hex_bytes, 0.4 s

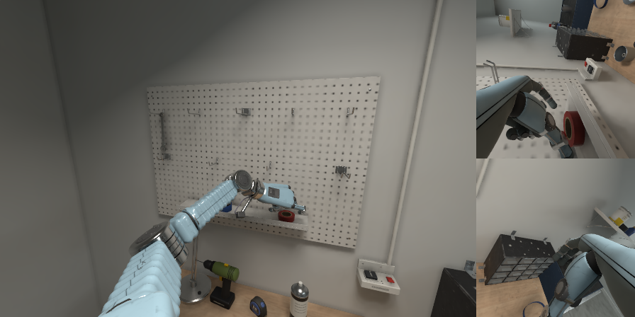R 516 220 222, 0 100 0, 89 0 46, 108, tips 16 23 126, 25 155 127, 7 155 127, -11 156 122, -28 156 103. L 178 355 688, 12 71 69, -98 0 18, 51, tips 16 -37 127, 16 -141 127, 7 -69 81, -9 -63 72, -21 -61 62. Camera 1709, 0 22 97, 100 0 0

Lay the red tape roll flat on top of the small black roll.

8028008008008007FF0008008008008008008008008008008008008008008008007C57F38588008008008EA8027E08047FF83680D800800800800800800800800800
